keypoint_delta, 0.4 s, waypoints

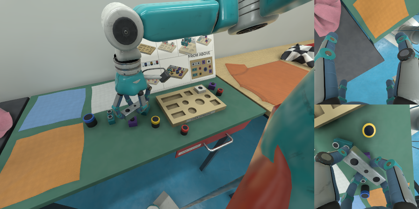R -69 266 264, -1 100 1, -69 0 -73, 85, tips 0 -50 123, 17 0 123, 0 48 123, -17 0 123. L -430 86 45, 0 100 1, 87 -1 50, 126, tips 0 73 123, 73 0 123, 0 -73 123, -73 0 123. Base. Head -42 44. Camera 1137, 0 70 72, 100 0 0

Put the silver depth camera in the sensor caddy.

R613502606509500462491499536t500513499i485501492m500483498r515501493 L500500500 B500500500 E501500
